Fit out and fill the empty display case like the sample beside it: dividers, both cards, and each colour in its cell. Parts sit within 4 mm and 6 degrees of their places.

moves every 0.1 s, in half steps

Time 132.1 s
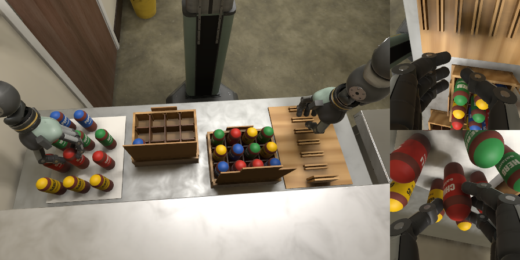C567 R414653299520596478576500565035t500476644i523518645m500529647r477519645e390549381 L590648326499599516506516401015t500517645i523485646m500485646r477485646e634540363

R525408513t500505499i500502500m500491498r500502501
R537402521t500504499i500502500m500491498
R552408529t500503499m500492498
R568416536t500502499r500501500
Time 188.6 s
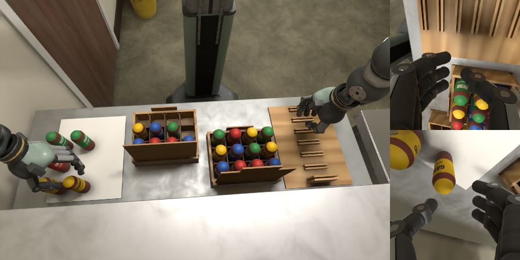C567 R417650282526595485566494575049t500466645i523532647m500532647r477532646e402554365 L590648326499599516506516401015t500517645i523485646m500485646r477485646e634541363

R478502484
hold
R500498500
hold
hold
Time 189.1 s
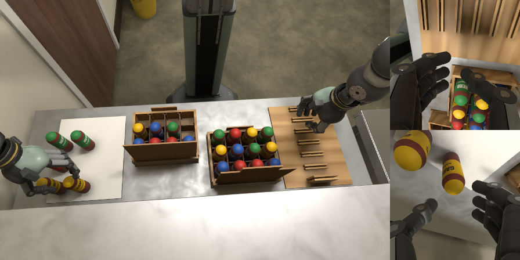C567 R415651280525595485566495575049t500466645i523532647m500532647r477532646e405554362 L590648326499599516506516401015t500517645i523485646m500485646r477485646e634541363

R502514506
R501532507
R500540506
R501538504
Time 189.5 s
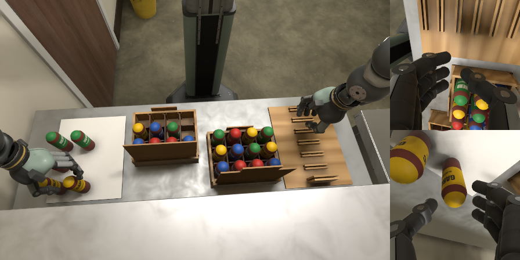C567 R414658281525596485566495575049t500466645i523532647m500532647r477532646e406557361 L590648326499599516506516401015t500517645i523485646m500485646r477485646e634541363

R503530503
R501522504
R503510503
hold
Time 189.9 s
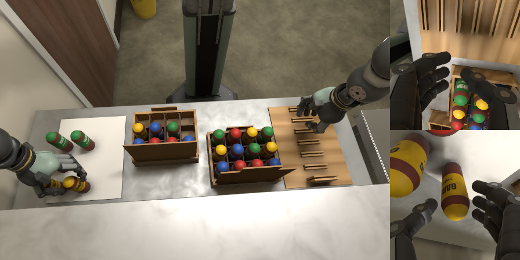C567 R414662281525595485566495575049t500466645i523532647m500532647r477532646e408561360 L590648326499599516506516401015t500517645i523485646m500485646r477485646e634541363

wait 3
R503498503t500504500i500496500m500496500r500497500
R503500503t500505500i500495500m500495500r500495500
Rt500505500i500495500m500495500
Rt500505500i500495500m500495500r500495500
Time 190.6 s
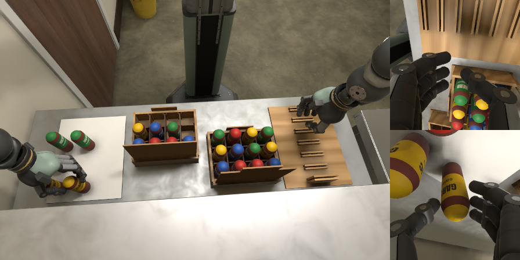C567 R414663281525595485566495575040t500470645i523527647m500528647r477527646e409561360 L590648326499599516506516401015t500517645i523485646m500485646r477485646e634541363

Rt500505500i500495500m500495500r500495500
Rt500503499i500499499m500499499r500499500
Rt500508498i500497499m500496499r500498500
Rt500513496i500495498m500493498r500495499
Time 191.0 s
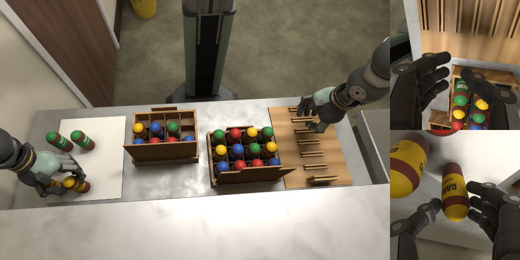C567 R414663281525595485566495575036t500474645i523523646m500527647r477524646e409561360 L590648326499599516506516401015t500517645i523485646m500485646r477485646e634541363

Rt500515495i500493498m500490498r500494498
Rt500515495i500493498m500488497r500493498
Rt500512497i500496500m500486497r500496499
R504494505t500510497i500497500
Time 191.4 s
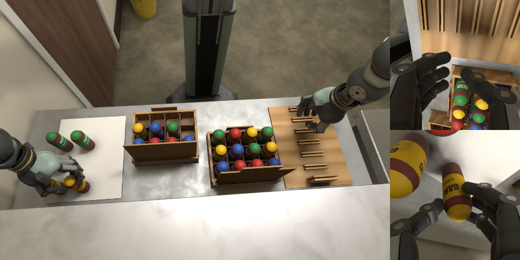C567 R414663281525595485566495575034t500477644i523518645m500529647r477519645e409561360 L590648326499599516506516401015t500517645i523485646m500485646r477485646e634541363

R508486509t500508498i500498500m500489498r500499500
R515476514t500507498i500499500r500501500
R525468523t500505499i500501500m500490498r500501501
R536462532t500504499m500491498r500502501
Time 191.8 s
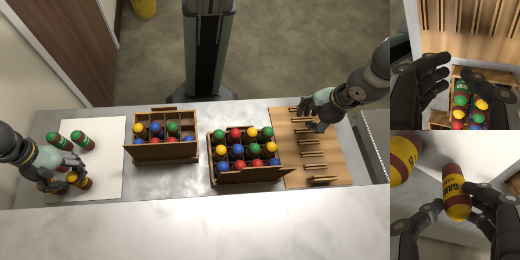C567 R418658284525596484566495575035t500476644i523518645m500529647r477520645e404558364 L590648326499599516506516401015t500517645i523485646m500485646r477485646e634541363

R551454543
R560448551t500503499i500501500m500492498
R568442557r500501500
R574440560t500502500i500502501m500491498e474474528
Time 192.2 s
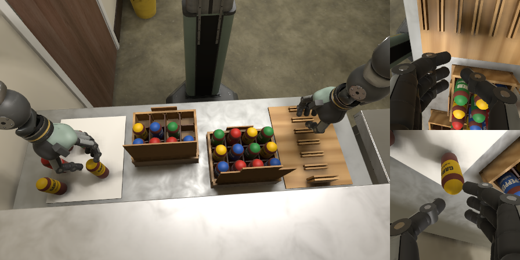C567 R431647295525596484566495575027t500478644i523519645m500523646r477521646e395553374 L590648326499599516506516401015t500517645i523485646m500485646r477485646e634541363

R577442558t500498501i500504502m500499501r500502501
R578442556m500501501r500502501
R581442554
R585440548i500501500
